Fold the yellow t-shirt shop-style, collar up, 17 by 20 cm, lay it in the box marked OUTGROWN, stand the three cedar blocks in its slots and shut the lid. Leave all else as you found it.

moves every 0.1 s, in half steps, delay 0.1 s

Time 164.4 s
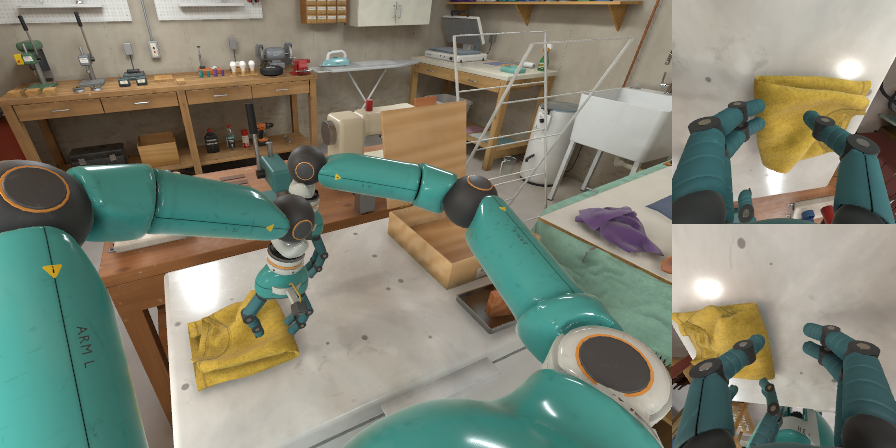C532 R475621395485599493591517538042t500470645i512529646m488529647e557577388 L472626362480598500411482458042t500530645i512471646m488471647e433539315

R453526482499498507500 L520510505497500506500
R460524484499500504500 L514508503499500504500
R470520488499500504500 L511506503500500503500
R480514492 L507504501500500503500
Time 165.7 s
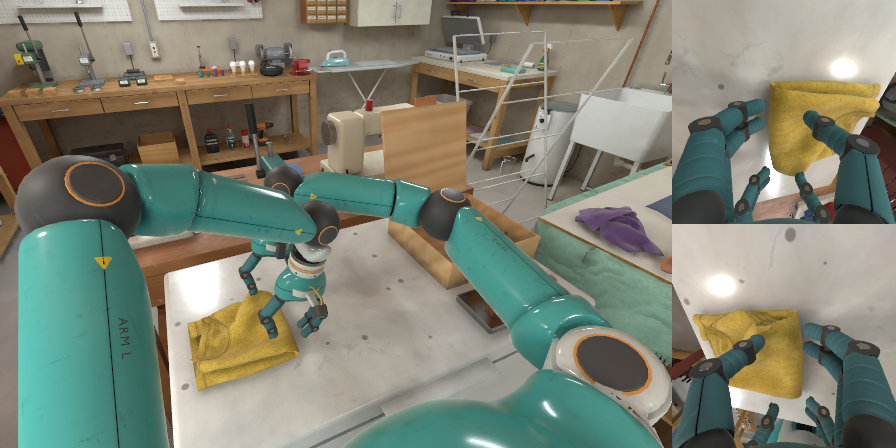C532 R461628391478597490588524540042t500470645i512529646m488529647e548582386 L477629363475597498412476458042t500530645i512471646m488471647e441540320

R499512499 L500510500
R500516497 L499516501499502499500
R500520497 L499520501497504500500
R501522499 L499520501
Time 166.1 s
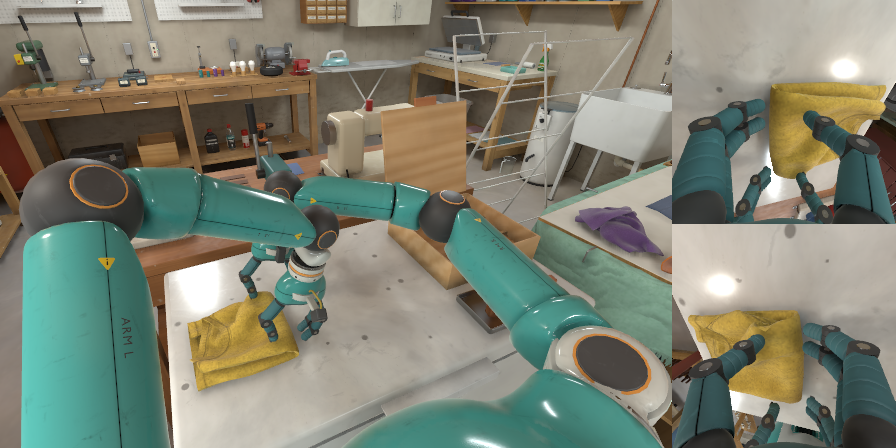C532 R461631390478597490588524540042t500470645i512529646m488529647e548583386 L476631363475597498412476459042t500530645i512471646m488471647e441541321

R501522499 L499520501500504500500
R500522500 L497520500
R499520499 L497518500499504499500
R500518497 L499516501
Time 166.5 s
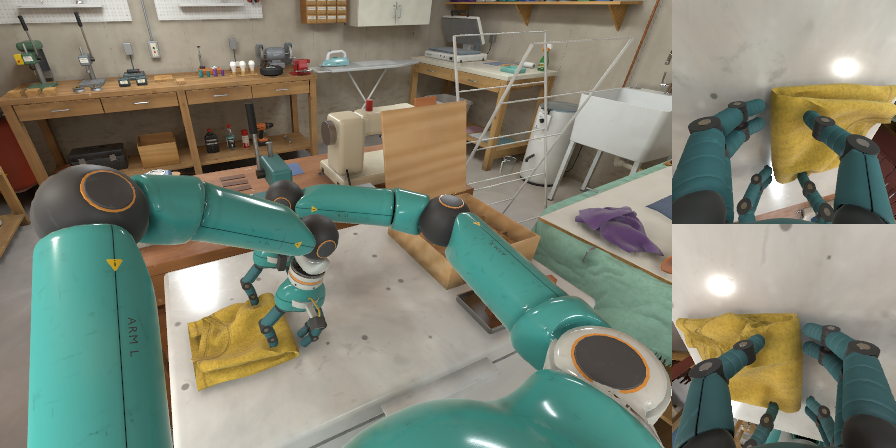C532 R461636390478597490588524540042t500470645i512529646m488529647e548585387 L476636363475597498411476462042t500530645i512471646m488471647e441543323

R500514497 L499512501500502500500
R500510500 L500508500
hold
Li500499501
